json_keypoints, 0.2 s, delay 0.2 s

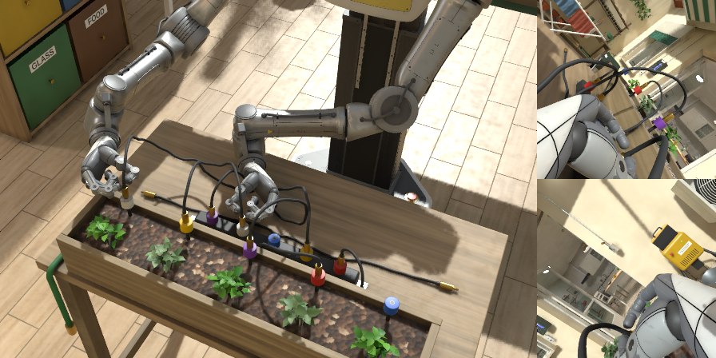R 809 -247 185, 26 97 -1, 97 -26 -3, 2, tips 18 38 121, 20 64 121, 7 48 68, -11 46 61. L 702 -48 86, 100 -9 -1, -9 -100 3, 4, tips 17 -37 121, 19 -66 123, 7 -48 70, -11 -46 62. Base. Camera 1452 369 1097, -62 -29 -72, -43 90 1
{"right": {"points": [778.8, -363.1, 186.6, 798.5, -244.2, 185.8, 820.3, -249.9, 185.1], "thumb": [17.7, 37.6, 120.9], "index": [19.7, 64.2, 121.2], "middle": [7.2, 48.3, 68.5], "ring": [-10.7, 46.1, 61.1]}, "left": {"points": [582.0, -37.2, 87.0, 700.5, -59.6, 86.1, 702.6, -35.7, 85.3], "thumb": [17.4, -36.6, 121.3], "index": [18.8, -66.1, 122.7], "middle": [7.1, -47.5, 70.2], "ring": [-10.7, -46.1, 62.1]}, "base": [0.0, 0.0, 0.000]}

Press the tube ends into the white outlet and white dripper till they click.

{"right": {"points": [779.0, -363.2, 186.4, 797.2, -243.9, 185.7, 822.0, -250.4, 184.9], "thumb": [17.3, 35.5, 121.5], "index": [18.4, 65.5, 123.7], "middle": [6.7, 47.4, 79.3], "ring": [-10.7, 43.7, 71.2]}, "left": {"points": [582.2, -37.5, 86.8, 700.6, -60.9, 86.1, 702.8, -35.0, 85.2], "thumb": [17.6, -35.3, 121.9], "index": [19.1, -66.2, 123.0], "middle": [7.1, -47.0, 80.2], "ring": [-10.7, -44.0, 70.6]}, "base": [-0.1, 0.0, 0.000]}
